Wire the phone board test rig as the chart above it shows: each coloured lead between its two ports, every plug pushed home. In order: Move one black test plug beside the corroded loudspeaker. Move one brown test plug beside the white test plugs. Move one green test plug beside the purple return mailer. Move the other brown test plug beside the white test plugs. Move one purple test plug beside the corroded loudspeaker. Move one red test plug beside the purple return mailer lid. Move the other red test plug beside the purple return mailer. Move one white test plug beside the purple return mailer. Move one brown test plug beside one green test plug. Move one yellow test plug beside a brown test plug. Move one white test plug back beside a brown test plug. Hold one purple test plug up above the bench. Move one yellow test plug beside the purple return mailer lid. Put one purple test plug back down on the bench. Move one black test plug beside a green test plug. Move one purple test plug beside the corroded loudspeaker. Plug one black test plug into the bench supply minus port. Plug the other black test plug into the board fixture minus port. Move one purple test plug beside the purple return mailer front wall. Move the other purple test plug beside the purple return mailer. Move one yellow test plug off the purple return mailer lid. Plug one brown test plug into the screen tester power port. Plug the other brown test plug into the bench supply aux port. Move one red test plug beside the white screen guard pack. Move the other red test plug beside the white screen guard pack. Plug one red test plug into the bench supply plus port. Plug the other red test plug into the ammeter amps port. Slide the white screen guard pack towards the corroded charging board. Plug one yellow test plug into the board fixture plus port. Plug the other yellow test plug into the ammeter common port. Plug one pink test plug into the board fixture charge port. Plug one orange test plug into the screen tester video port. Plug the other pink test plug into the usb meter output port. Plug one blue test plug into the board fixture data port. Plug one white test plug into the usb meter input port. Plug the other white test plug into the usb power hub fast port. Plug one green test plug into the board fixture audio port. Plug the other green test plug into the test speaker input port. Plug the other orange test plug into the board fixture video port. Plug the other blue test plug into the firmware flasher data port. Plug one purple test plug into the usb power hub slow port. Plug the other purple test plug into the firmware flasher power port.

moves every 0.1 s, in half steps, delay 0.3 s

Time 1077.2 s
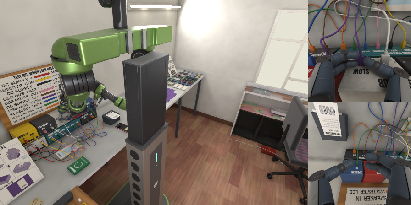C530 R386684546473595512459500409021t500480630i512519630m488519631e471664504 L331708524506600504432507427009t500516628i512491629m488490632e386637464

hold
L496498501
hold
hold
hold
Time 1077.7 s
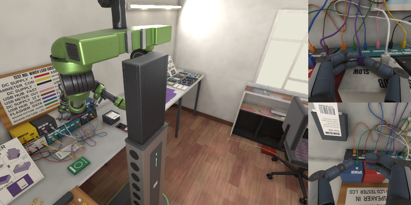C530 R385684547473595512459500409021t500480630i512519630m488519631e471664504 L331708524506600504432507427009t500516628i512491629m488490632e387638463

Lt500496498i500503499m500505498
Lt500499500i500501500m500501500
Lt500502500i500498500m500499500
Lt500503500i500497500m500497500
Lt500504500i500496500m500496499
Lt500507500i500490500m500490499
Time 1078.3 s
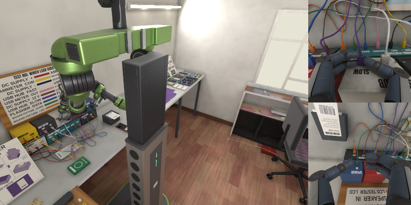C530 R386684547473595512459500409021t500480630i512519630m488519631e471664504 L331708524506600504432507427010t500517628i512491630m488489632e387638463

L496498499t500508501i500490501m500492499
Lt500508501i500493501
Lt500507501m500498499
Lt500506501
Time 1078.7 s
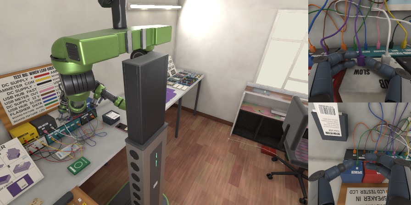C530 R386684547473595512459500409021t500480630i512519630m488519631e471664504 L331708524506600504432507427020t500521628i512485630m488483632e387638463

hold
hold
hold
hold
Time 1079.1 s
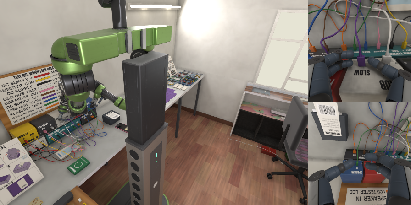C530 R386684547473595512459500409021t500480630i512519630m488519631e471664504 L331708524506600504432507427030t500527630i512480630m488479631e387638463

L496494498t500501500
L499492496
L505486493
L516478486t500501500
L529464478t500499500
L544452469
L549446466t500495500
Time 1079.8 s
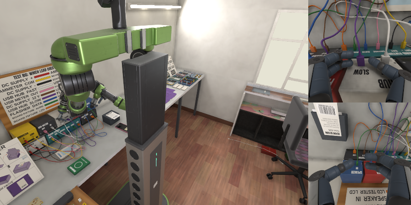C530 R385684547473595512459500409021t500480630i512519630m488519631e471664504 L331707523507600504431508428031t500528630i512480630m488479630e387639462

L546450470t500495500
L533464476
hold
Lt500499500
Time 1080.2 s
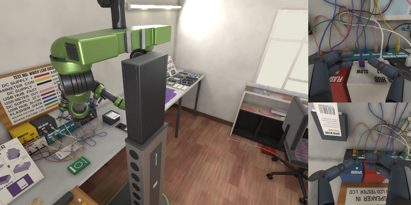C530 R385684547473595512459500409021t500480630i512519630m488519631e471664504 L337700519507600504431508428029t500525630i512480630m488479630e392645457

hold
L502498498
hold
hold
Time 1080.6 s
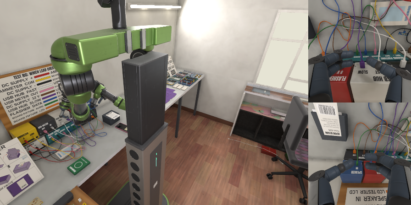C530 R385684547473595512459500409021t500480630i512519630m488519631e471664504 L340697517507600504431508428026t500522630i512480630m488479630e395648454

hold
L498492482502498502500t500508500i500491500m500492500
L494486465503496506500t500517507i500483507m500483507
L490478436507490511500t500521515i500476516m500477516
L485468411510486517500t500517513i500480514m500481514
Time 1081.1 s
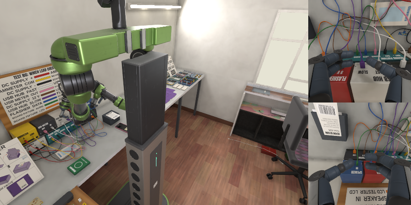C530 R385684547473595512459500409021t500480630i512519630m488519631e471664504 L341696517507600504431508428026t500522630i512480630m488479630e395648454

L482460389513482522500t500509508
L480456374513482524500t500507503i500495502m500495502
L480456374511482524500i500498501m500498501
L480460387509484523500t500503501
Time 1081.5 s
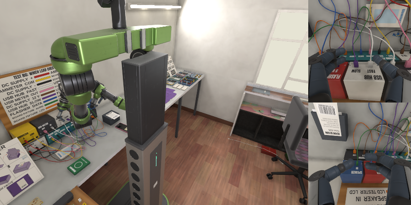C530 R385684547473595512459500409021t500480630i512519630m488519631e471664504 L339694509502600507433507426069t500542642i512457644m488457644e397652447

L485468411508486519500
L490476434504490515500
L495486461
hold
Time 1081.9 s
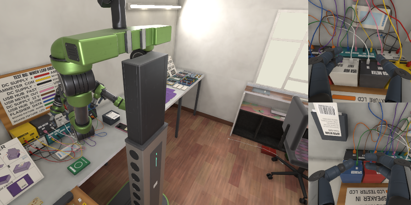C530 R385684546473595512459500409021t500480630i512519630m488519631e471664504 L335687490488598514440504420080t500549645i512452646m488452646e404660433

L499496494500498502500
hold
hold
hold
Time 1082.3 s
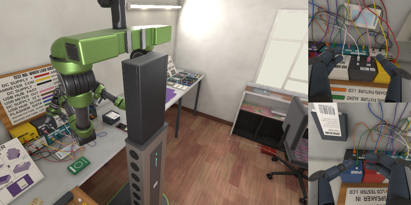C530 R385684547473595512459500409021t500480630i512519630m488519631e471664504 L333684482481597516444502417080t500549645i512452647m488452646e407661427

R518494488500500498500t500496500i500504500m500504500 L520498499504500502500
R533490476499498496500t500487500i500513500m500513500 L541500497507500505500
R558484459t500479510i500521510m500520510 L573500497511500507500
R573480447497496494500t500477515i500526516m500526516 L597498496517502510500
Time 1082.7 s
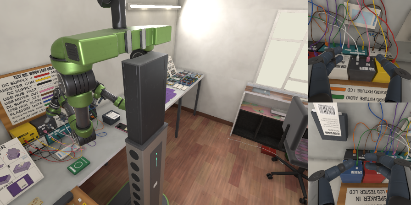C530 R385684547473595512459500409021t500480630i512519630m488519631e471664504 L333684481480597515444502417080t500549645i512452647m488452646e407661427

R573482449t500483513i500519514m500519514 L611498496519500512500
R560484457497496496500t500490507 L612500494519500512500
R538490475 L593500496517500512500
L571502497513500508500
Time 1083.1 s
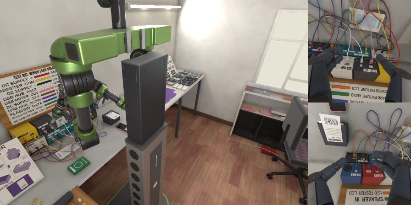C530 R394682540475596511461501408068t500458641i512543643m488543643e476664502 L344684481476595522444505417080t500549645i512452647m488452646e413663421

R505500495498500498500 L542500499
R500500498
hold
hold
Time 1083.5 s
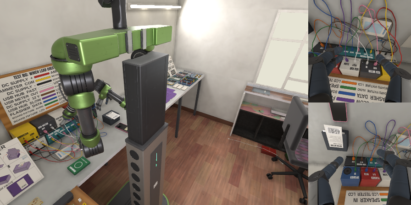C530 R400680536476597510462500407080t500451645i512548647m488548647e482665501 L359684481470590530444508418080t500549645i512452647m488452646e423665409

hold
hold
hold
hold
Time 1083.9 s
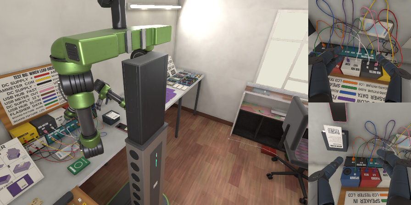C530 R400680536477597509462500408080t500451645i512548647m488548647e482665501 L360684481470590531444509418080t500549645i512452647m488452646e424665408

hold
hold
hold
hold
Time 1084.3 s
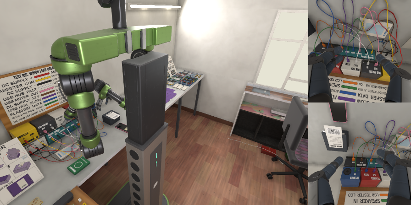C530 R400680536477597509462500408080t500451645i512548647m488548647e482665501 L360684481470590531444509418080t500549645i512452647m488452646e424665408

hold
hold
hold
hold
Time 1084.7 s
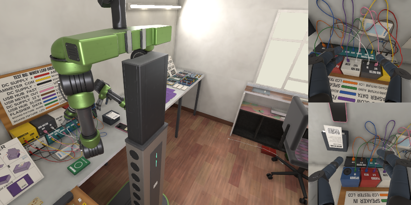C530 R400680536477597509462500408080t500451645i512548647m488548647e482665501 L360684481470590531444509418080t500549645i512452647m488452646e424665408

done
